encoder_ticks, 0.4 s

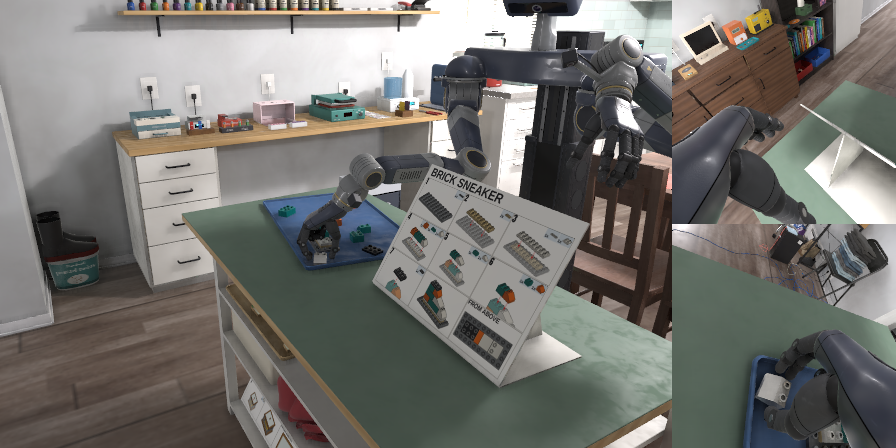R joints -41 62 65 58 -74 -63 35, 656 -154 28, 0 0 -100, 76 -65 0, 39, tips 15 19 124, 24 74 125, 6 74 125, -10 40 66, -22 39 59. L joints 76 87 -49 117 62 -108 86, 441 369 315, 33 -17 -93, -56 -83 -5, 96, tips 15 12 123, 21 -106 124, 4 -106 125, -13 -107 122, -28 -104 102. Torso joints 530. Base. Camera 1365 814 569, -58 -73 -36, -78 62 -1
1586,2757,2787,2710,1208,1333,2446,39,15,19,124,24,74,125,6,74,125,-10,40,66,-22,39,59,2907,3033,1490,3376,2749,819,3031,96,15,12,123,21,-106,124,4,-106,125,-13,-107,122,-28,-104,102,530,0,0,2048

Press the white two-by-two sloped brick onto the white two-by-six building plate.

1588,2749,2788,2705,1212,1340,2452,36,15,23,124,24,70,125,6,69,125,-10,40,66,-22,39,59,2908,3033,1490,3376,2749,819,3031,96,15,12,123,21,-106,124,4,-106,125,-13,-107,122,-28,-104,102,530,0,0,2048
